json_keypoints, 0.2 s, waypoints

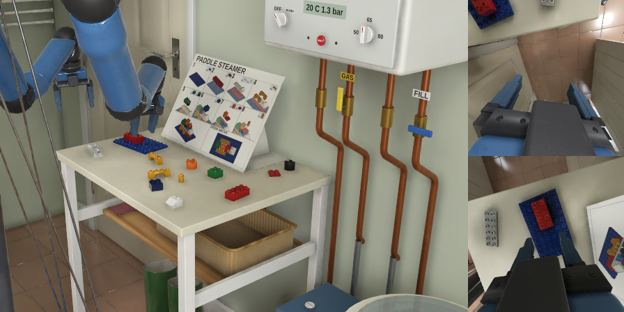R 578 119 60, 9 32 -94, 95 -31 -1, 53. L 536 376 104, 8 1 -100, -81 59 -6, 94. Base. Camera -801 -1161 677, 78 52 -35, 56 -82 2
{"right": {"points": [567.1, 80.8, 173.4, 542.7, 130.6, 60.9, 612.7, 108.2, 59.8]}, "left": {"points": [525.9, 374.8, 224.1, 489.6, 409.7, 101.1, 581.8, 342.9, 107.8]}, "base": [0.0, 0.0, 0.000]}

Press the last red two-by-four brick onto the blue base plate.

{"right": {"points": [545.8, 28.6, 178.4, 527.0, 79.5, 65.2, 591.9, 45.2, 62.9]}, "left": {"points": [525.9, 374.3, 224.1, 489.7, 409.4, 101.2, 581.8, 342.6, 107.9]}, "base": [0.1, 0.0, 0.000]}
